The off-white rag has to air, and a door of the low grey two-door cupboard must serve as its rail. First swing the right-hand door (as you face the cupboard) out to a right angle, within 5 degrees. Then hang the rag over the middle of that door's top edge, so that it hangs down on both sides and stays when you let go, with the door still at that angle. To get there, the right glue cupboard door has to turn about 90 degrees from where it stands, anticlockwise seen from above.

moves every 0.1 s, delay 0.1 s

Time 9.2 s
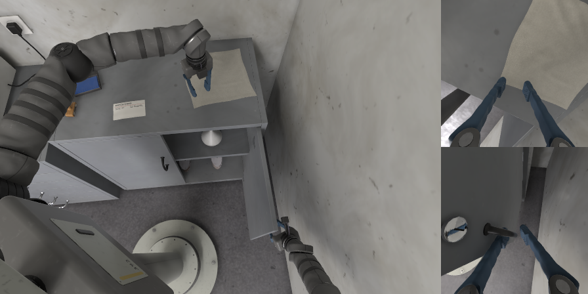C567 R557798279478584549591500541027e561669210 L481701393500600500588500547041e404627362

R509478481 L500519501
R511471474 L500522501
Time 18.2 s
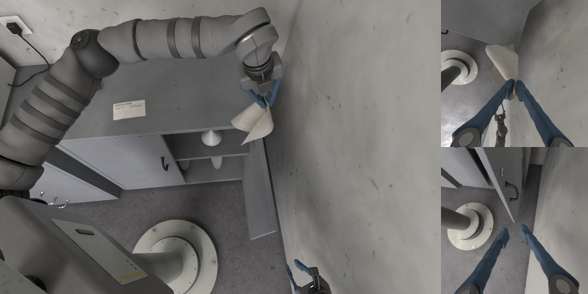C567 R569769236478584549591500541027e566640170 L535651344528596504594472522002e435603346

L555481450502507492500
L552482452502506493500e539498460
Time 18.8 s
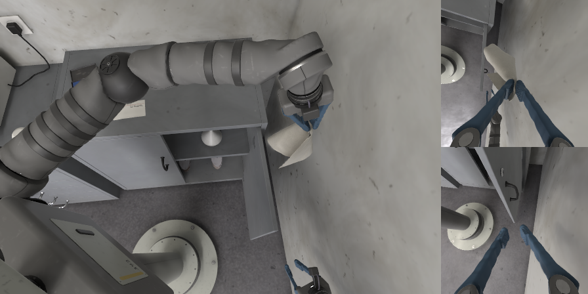C567 R569770236478584549591500541027e566640170 L559642323538592504592462511002e454601328

L517494484501502497500
L510496492
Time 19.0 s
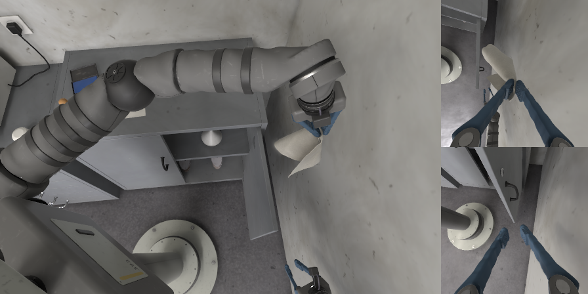C567 R569770236478584549591500541027e566640170 L564640318540591504591459509002e457601323

hold
L502499499500500499500
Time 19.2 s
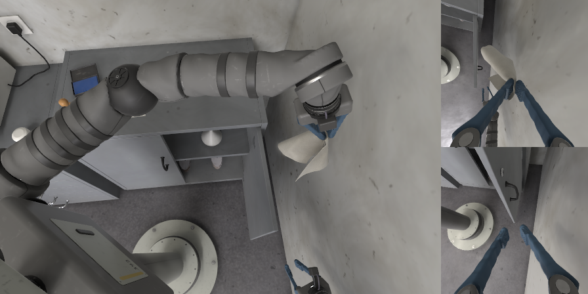C567 R569770236478584549591500541027e566640170 L566640316541591504591459508002e458600321

hold
hold
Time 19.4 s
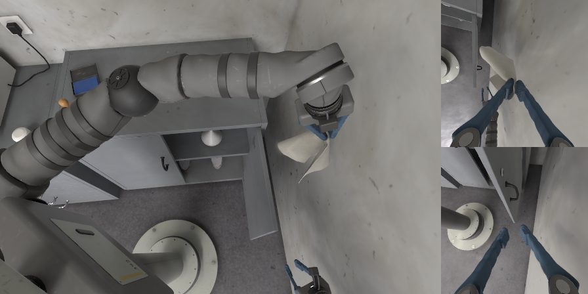C567 R569769236478584549591500541027e566640170 L566639316542591504590458508002e459600321

hold
hold
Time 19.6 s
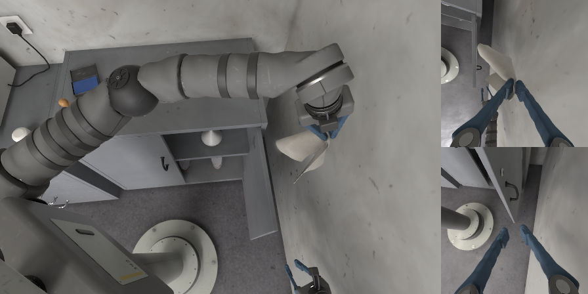C567 R569769236478584549591500541027e566640170 L567639316542591504590458508002e459600321

hold
hold
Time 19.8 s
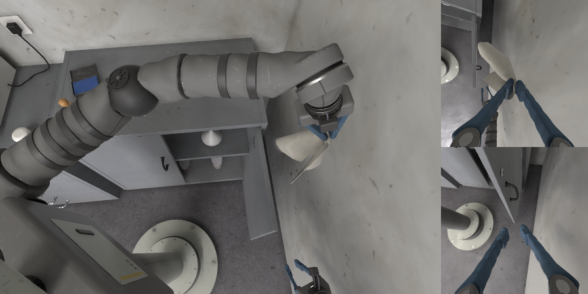C567 R569769236478584549591500541027e566640170 L567639316542591504590458508002e458600321

hold
hold
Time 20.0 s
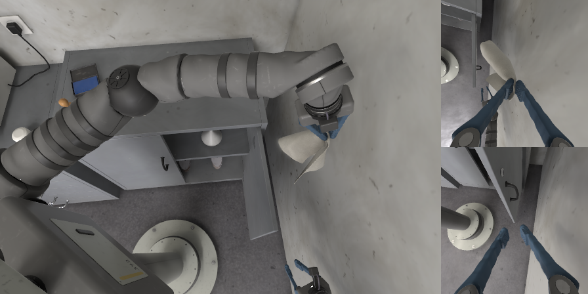C567 R569769236478584549591500541027e566640170 L567639316542591504590458508002e458600321

hold
hold
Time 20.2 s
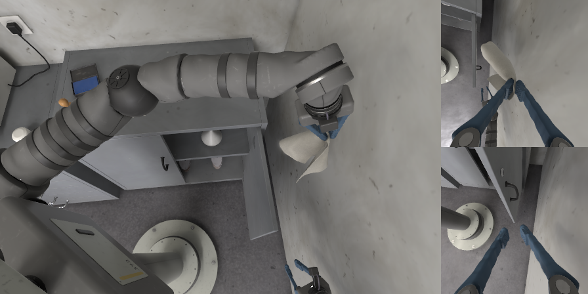C567 R569769236478584549591500541027e566640170 L567639316542591504590458508002e458600321

hold
hold
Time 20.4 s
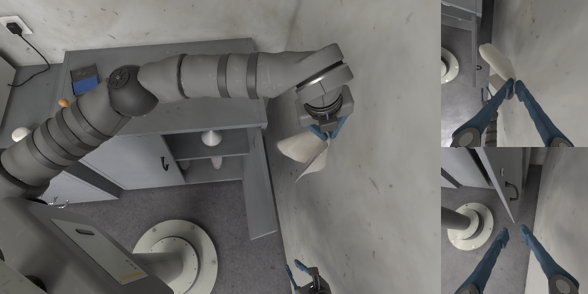C567 R569769236478584549591500541027e566640170 L567639316542591504590458508002e458600321

hold
hold
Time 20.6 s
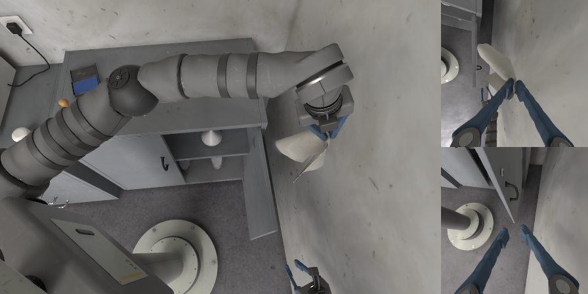C567 R569769236478584549591500541027e566640170 L567639316542591504590458508002e458600321

hold
hold
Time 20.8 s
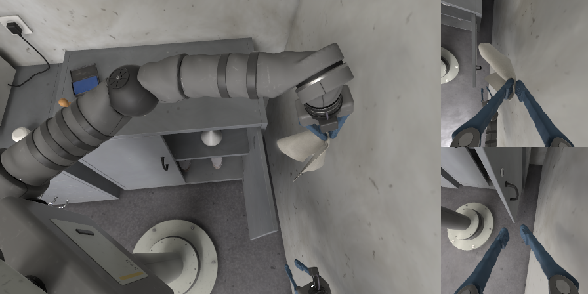C567 R569769236478584549591500541027e566640170 L567639316542591504590458508002e458600321

hold
hold
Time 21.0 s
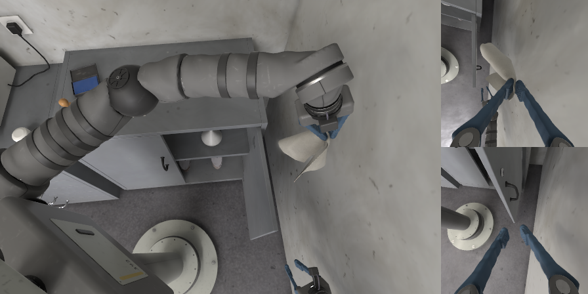C567 R569769236478584549591500541027e566640170 L567639316542591504590458508002e458600321

hold
hold
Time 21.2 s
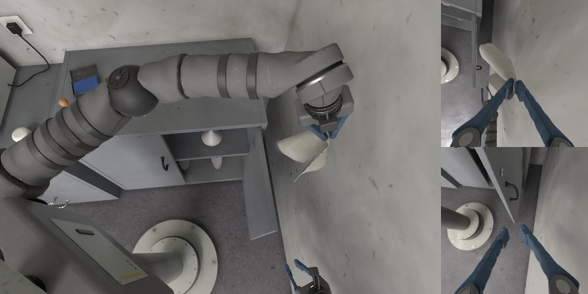C567 R569769236478584549591500541027e566640170 L567639316542591504590458508002e458600321

hold
hold
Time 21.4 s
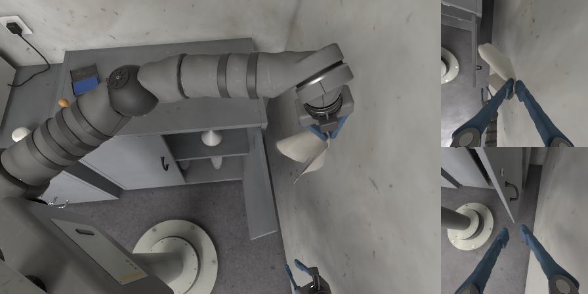C567 R569769236478584549591500541027e566640170 L567639316542591504590458508002e458600321

hold
hold
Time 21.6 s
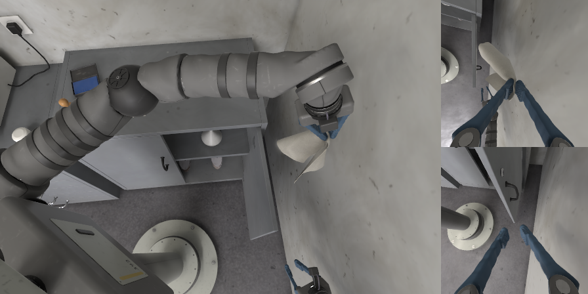C567 R569769236478584549591500541027e566640170 L567639316542591504590458508002e458600321

hold
hold
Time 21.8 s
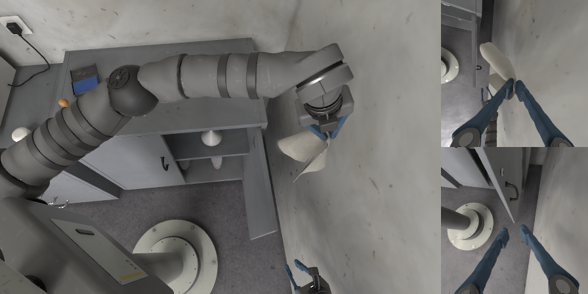C567 R569769236478584549591500541027e566640170 L567639316542591504590458508002e458600321

hold
hold
